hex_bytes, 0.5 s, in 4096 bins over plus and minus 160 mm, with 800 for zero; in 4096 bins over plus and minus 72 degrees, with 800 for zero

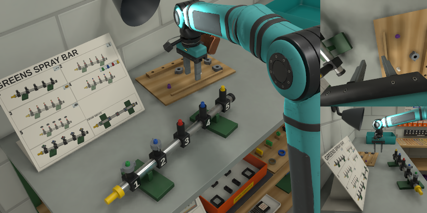R 45 680 1055, 0 100 -1, -58 1 81, 45. Base. Camera 782, -6 61 79, 99 10 0

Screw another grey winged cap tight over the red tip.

618DB399C7F77FE7B9975800800800
